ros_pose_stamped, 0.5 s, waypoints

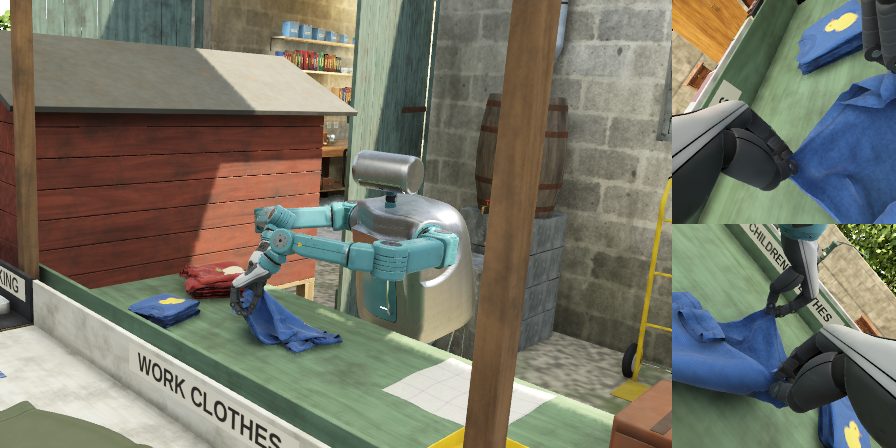R 573 -5 112, 5 3 -100, 87 49 6, 0, tips 15 43 122, 19 57 125, 4 54 124. L 663 123 94, -5 3 -100, -92 39 6, 0, tips 15 -42 122, 17 -55 125, 5 -53 123. Base. Camera 1362 1745 718, -50 -84 -20, -87 50 6
right_pose: {position: {x: 0.5726, y: -0.0045, z: 0.1123}, orientation: {x: 0.505, y: 0.862, z: 0.024, w: 0.016}}
right_gripper: {position: 0.0000}
right_thumb: {thumb_x: 0.0154, thumb_y: 0.0430, thumb_z: 0.1224}
right_index: {index_x: 0.0194, index_y: 0.0574, index_z: 0.1254}
right_middle: {middle_x: 0.0043, middle_y: 0.0540, middle_z: 0.1237}
left_pose: {position: {x: 0.6634, y: 0.1232, z: 0.0940}, orientation: {x: 0.551, y: -0.834, z: -0.025, w: 0.013}}
left_gripper: {position: 0.0000}
left_thumb: {thumb_x: 0.0145, thumb_y: -0.0418, thumb_z: 0.1222}
left_index: {index_x: 0.0168, index_y: -0.0546, index_z: 0.1246}
left_middle: {middle_x: 0.0047, middle_y: -0.0525, middle_z: 0.1231}
base: {forward: 0.0000, left: 0.0000, turn_left: 0.000}

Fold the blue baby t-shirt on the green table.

right_pose: {position: {x: 0.5685, y: -0.0019, z: 0.1536}, orientation: {x: 0.498, y: 0.866, z: 0.035, w: 0.021}}
right_thumb: {thumb_x: 0.0181, thumb_y: 0.0642, thumb_z: 0.1123}
right_index: {index_x: 0.0197, index_y: 0.0394, index_z: 0.1177}
right_middle: {middle_x: 0.0042, middle_y: 0.0491, middle_z: 0.1214}
left_pose: {position: {x: 0.6314, y: 0.1534, z: 0.1592}, orientation: {x: 0.584, y: -0.812, z: -0.001, w: -0.001}}
left_thumb: {thumb_x: 0.0176, thumb_y: -0.0621, thumb_z: 0.1130}
left_index: {index_x: 0.0195, index_y: -0.0371, index_z: 0.1168}
left_middle: {middle_x: 0.0048, middle_y: -0.0486, middle_z: 0.1208}
base: {forward: -0.0003, left: 0.0000, turn_left: 0.000}
